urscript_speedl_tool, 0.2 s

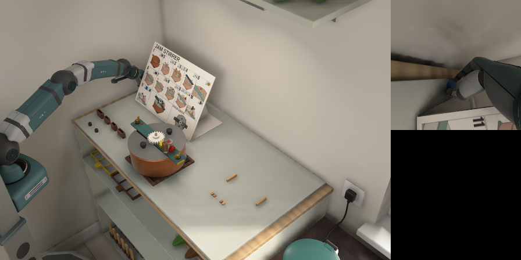R -294 1242 1833, 35 94 -1, 13 -3 99, 9, tips 15 30 125, 15 64 125, 6 43 73. Base. Camera 1270, -2 64 77, 100 4 0

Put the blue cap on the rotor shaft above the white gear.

speedl(in_tool([-0.033, 0.006, -0.109, 0.00, 0.00, 0.00]), a=5)
rq_move(255)
set_thumb([0.000, 0.009, -0.007])
set_index([0.000, 0.000, 0.000])
set_middle([0.000, 0.001, -0.007])
set_base([0.000, 0.000, 0.00])
